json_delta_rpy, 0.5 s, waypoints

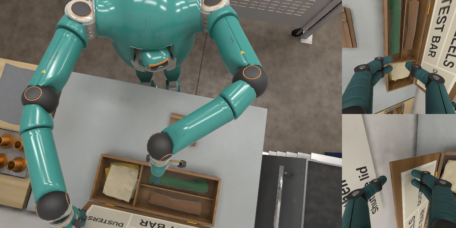R 774 -283 1105, 61 -14 -78, -76 20 -62, 53, tips 0 -36 146, 12 34 146, -12 35 147. L 588 8 1082, 37 -9 -92, 90 -22 38, 27, tips 0 22 145, 12 -21 147, -12 -22 147. Base. Camera 502 54 1804, -17 1 -99, 5 100 0

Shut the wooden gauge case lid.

{"right": {"position": {"x": -2.1, "y": 0.3, "z": -12.1}, "rotation": {"roll": 0.3, "pitch": 1.5, "yaw": -0.5}, "grip": 0.43, "thumb": {"thumb_x": 0.0, "thumb_y": -0.3, "thumb_z": 0.0}, "index": {"index_x": 0.0, "index_y": 0.3, "index_z": 0.1}, "middle": {"middle_x": 0.0, "middle_y": 0.3, "middle_z": 0.0}}, "left": {"position": {"x": -0.1, "y": -0.1, "z": 0.2}, "thumb": {"thumb_x": 0.0, "thumb_y": 0.1, "thumb_z": 0.0}, "index": {"index_x": 0.0, "index_y": 0.4, "index_z": 0.1}, "middle": {"middle_x": 0.0, "middle_y": -0.1, "middle_z": -0.1}}, "base": {"forward": -0.1, "left": 0.0, "turn_left": 0.0}}
